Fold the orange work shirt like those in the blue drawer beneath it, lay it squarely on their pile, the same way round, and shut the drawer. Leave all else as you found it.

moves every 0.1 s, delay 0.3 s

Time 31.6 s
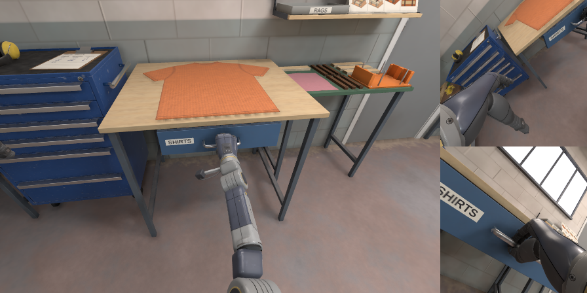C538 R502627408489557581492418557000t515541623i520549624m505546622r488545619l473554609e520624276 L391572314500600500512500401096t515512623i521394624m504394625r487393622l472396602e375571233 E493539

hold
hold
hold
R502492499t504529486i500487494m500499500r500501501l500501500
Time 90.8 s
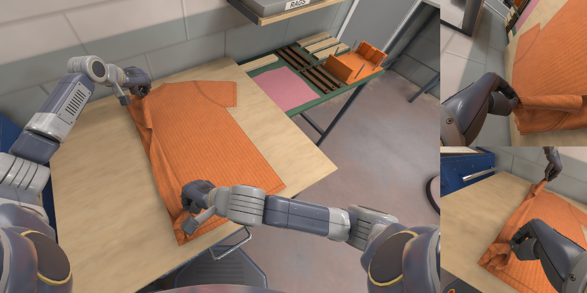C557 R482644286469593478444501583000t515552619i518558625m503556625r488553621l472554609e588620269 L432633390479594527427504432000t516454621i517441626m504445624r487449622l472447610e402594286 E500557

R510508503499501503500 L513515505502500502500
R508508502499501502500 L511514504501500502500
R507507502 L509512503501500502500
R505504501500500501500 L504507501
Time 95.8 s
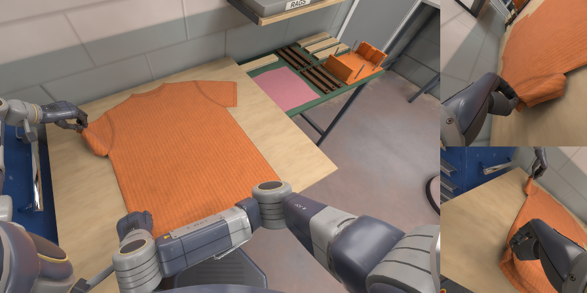C557 R448649268494600492445503583000t515553619i518558625m503556625r488553621l472554609e535617282 L377645360495598518427509432000t516454621i517441626m504445624r487449622l472447610e392597267 E500557

R501500499
hold
R501500499
R502500499
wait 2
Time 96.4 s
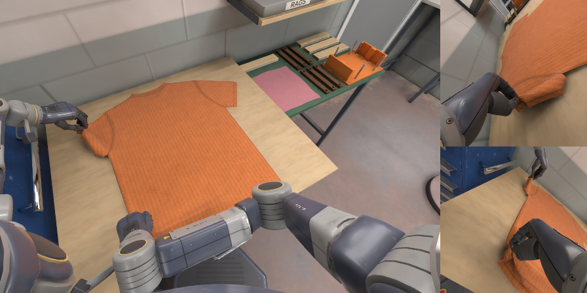C557 R448649268494600492445503583000t515553619i518558625m503556625r488553621l472554609e535618282 L377646360495598517427508432000t516454621i517441626m504445624r487449622l472447610e392596268 E500557

R501500499
hold
R502499499 L505494501
R504496500 L512486505500500501500e498496500
R506493501 L515481506500500502500e497495499
R508491502500500501500 L514480505501500502500e497495500
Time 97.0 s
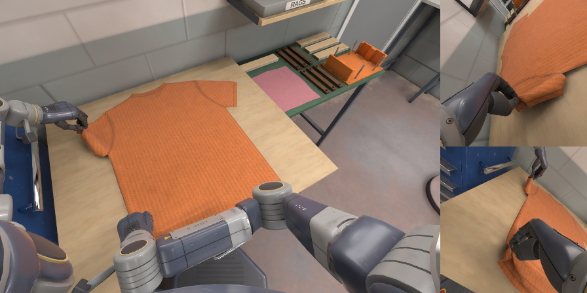C557 R448650268494600492445503583000t515553619i518558625m503556625r488553621l472554609e535618282 L377646360495598517427508432000t516454621i517441626m504445624r487449622l472447610e392596268 E500557

R509489503499500502500 L514480506
R509488504499500503500e510500505 L516480507501500501500
R511488505498500503500 L519480508501500502500
R513488505498500503500 L521480510501500502500
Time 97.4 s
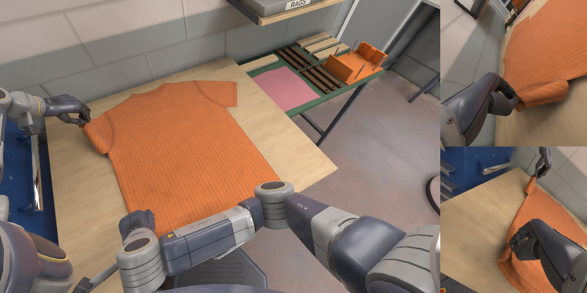C557 R450647269494599492445503583000t515553619i518558625m503556625r488553621l472554609e537618282 L382639363493598517427507432000t516454621i517441626m504445624r487449622l472447610e391595267 E500557

R514489506498500503500 L523481511501500502500
R515490507499500504500 L524483511501500502500
R516491506499500504500 L526485512
R516492507498500503500 L527487513501500501500
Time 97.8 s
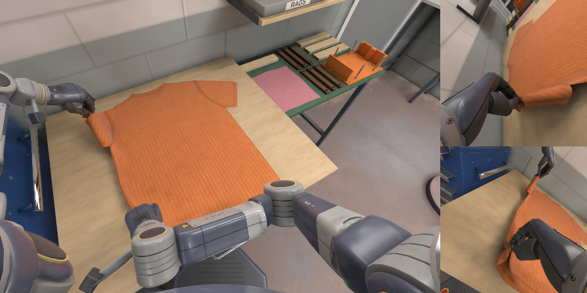C557 R454642271489599489444503583000t515553619i518558625m503556625r488553621l472554609e543619283 L390630367491598519427506432000t516454621i517441626m504445624r487449622l472447610e391593269 E500557

R516494508498500503500 L528490513502500502500e503495511
R517496508498500503500 L528493513
R518498507498500503500e524505492 L528495513501499502500
R519499508498500503500 L528497514501499502500
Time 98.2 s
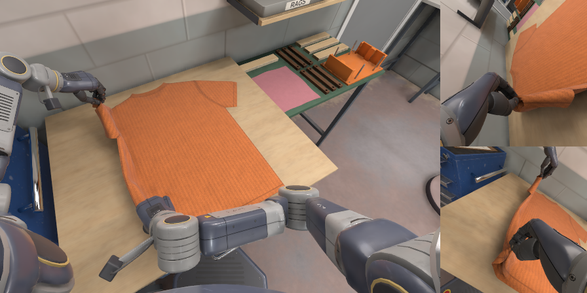C557 R460638275484598487444502583000t515553619i518558625m503556625r488553621l472554609e551622282 L401624373489597520427505432000t516454621i517441626m504445624r487449622l472447610e392592273 E500557

R519500509498500503500 L529500514501500502500
R519501509498500503500 L529503513501500502500
R520503509499500503500 L528505513502500502500
R519504508499500503500 L527507513e510499514
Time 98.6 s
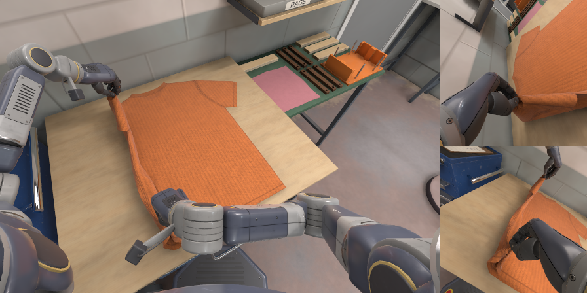C557 R468637278479596484444502583000t515552619i518558625m503556625r488553621l472554609e562624277 L412622380486597521427504432000t516454621i517441626m504445624r487449622l472447610e394590278 E500557

R518505508498500503500 L526509513501500502500e510497514
R518507509498500503500 L525512512501500502500
R517509508498500503500 L524514511502500502500
R516509507498500503500 L522515509
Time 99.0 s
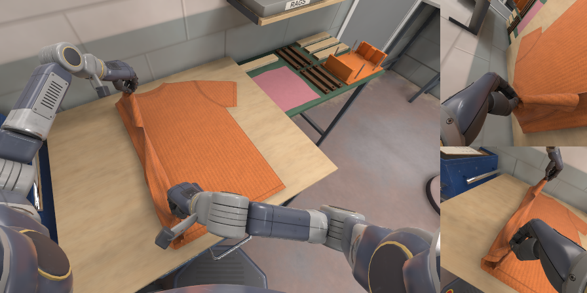C557 R475638282474595482444501583000t515552619i518558625m503556625r488553621l472554609e574625270 L424625386483596523427503432000t516454621i517441626m504445624r487449622l472447610e398590285 E500557

R515510506498500503500 L520516508501500501500
R513511505498500503500 L518518508501499502500
R511511504498501503500 L516518507
R510511504499501503500 L513518506501500501500
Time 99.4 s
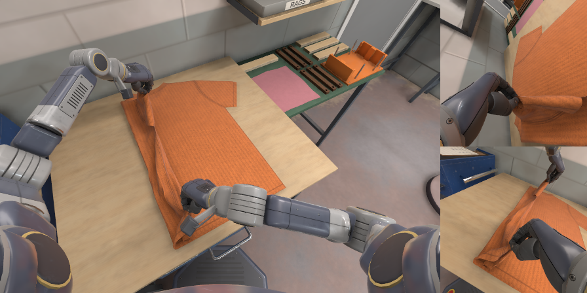C557 R482642286470593479444501583000t515552619i518558625m503556625r488553621l472554609e587621268 L434631392481595524427502432000t516454621i517441626m504445624r487449622l472447610e403591289 E500557

R509511503499500502500 L511518505502500502500
R507510503499500502500 L510518504
R505509502499500502500 L509516502501500501500
R505509501499500502500 L506514501
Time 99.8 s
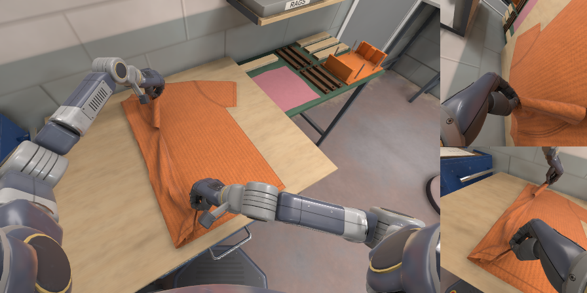C557 R487647289465591477445500583000t515552619i518558625m503556625r488553621l472554609e596616266 L441639395479595525427501431000t516454621i517441626m504445624r487449622l472447610e409594293 E500557

R503506500 L504510501
hold
hold
hold
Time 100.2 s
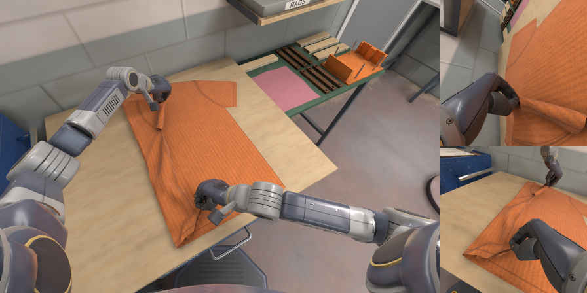C557 R489651290462589475444500583000t515552619i518558625m503556625r488553621l472554609e600614265 L445647397477594526428501431000t516454621i517441626m504445624r487449622l472447610e413596294 E500557

R501500499
hold
L500499499
L500499498500500501500
hold
L500499499
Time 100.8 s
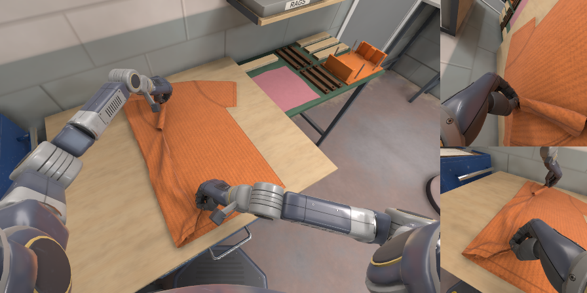C557 R490652290462589475445500583000t515552619i518558625m503556625r488553621l472554609e601613264 L445648397477594526428501431000t516454621i517441626m504445624r487449622l472447610e413597294 E500557

hold
hold
hold
R502501499 L502502500499500499500
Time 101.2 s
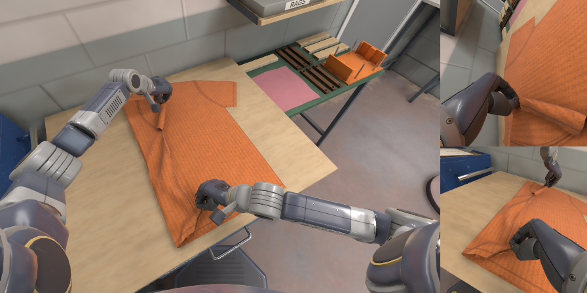C557 R490652290462589475445500583000t515552619i518558625m503556625r488553621l472554609e601613264 L445648397476594526428500431000t516454621i517441626m504445624r487449622l472447610e413597294 E500557

R505502500 L503504500
R507503500501500499500 L504506501498500498500
R508504499 L503508501498500498500
R508505499 L503508501499500499500
R507505500500500499500 L503508500499500500500
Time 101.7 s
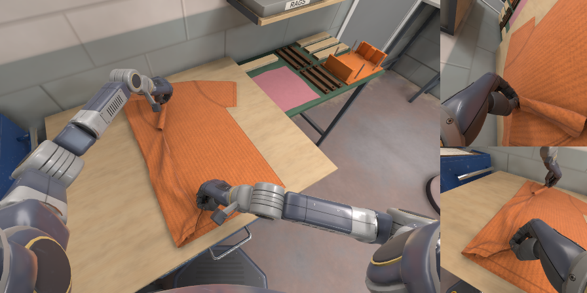C557 R491652290462589475445500583000t515552619i518558625m503556625r488553621l472554609e602613264 L446649398477594525428501431000t516454621i517441626m504445624r487449622l472447610e414597295 E500557

R506504500 L503507500e505498504
R505504499 L502506500e503498503
R503502499 L501503499
hold
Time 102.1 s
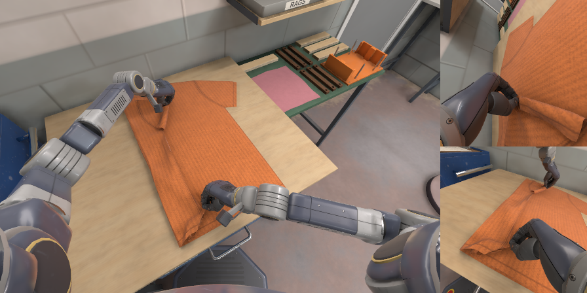C557 R494654290463590476445500583000t515552619i518558625m503556625r488553621l472554609e604611263 L447653398479595522428500431000t516454621i517441626m504445624r487449622l472447610e417597296 E500557

hold
hold
L500499499
hold
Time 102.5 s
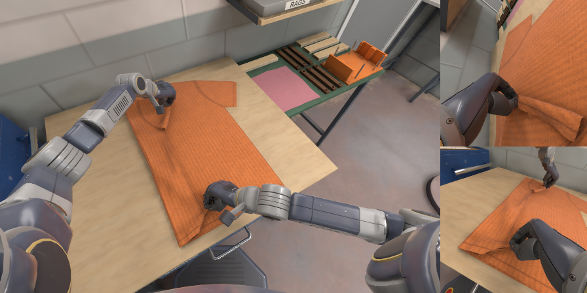C557 R495655291464590476445500583000t515553619i518558625m503556625r488553621l472554609e606610263 L447655399479595522428500431000t516454621i517441626m504445624r487449622l472447610e417596297 E500557

R501500499t504517490i502482492m502493496 L501499500t503477488i503521492m501507497
Rt502505498i502488496m501496498r500502500l500503500 L503499500t501489495i503513495m501503498r500497500l500497500
R501499499t501487504i501499499m501503500r500507500l500506500 L504498501t498508502i501501499m500495501r500492500l500493500
R502499499t500481505i500503500m500504501r500508500l499508500 L504498501t497515503i498497499m500492501l500490500
Rt500478504i500506500m500509501r500509500l500507500 L505498501t498519504i499495499m500491501r500490500l500490500
R501499499t500486502m500506501l500506500 L505499501t499515502i500492500m500493500r500491500l500491500
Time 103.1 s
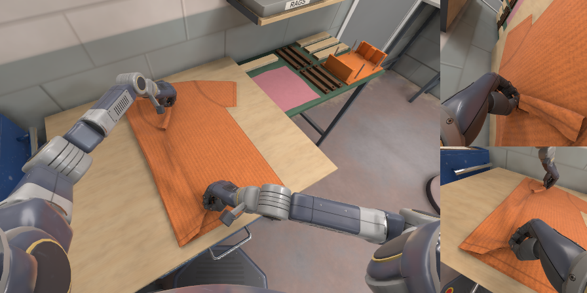C557 R495655291464590476445500583000t515552619i521558625m504556625r488553621l472555609e606609263 L448655399479595522428500431000t518453621i523442626m504446624r487449622l472447609e418596297 E500557

R501499500t500491500i500506500m500506500r500506500l501507500 L504499501i500494500m500494500r500492500l500493500
R501499500t500496500i500504500 L504498501t500505500i500494500m500495500r500493500l500494500
R501499499t500494500i500506500m500506500r500506500l500506500 L504498501t500505500i500494500m500494500r500493500l500494500
R501499499m500504500l500504500 L504499500t500505500i500494500m500494500r500494500l500494500
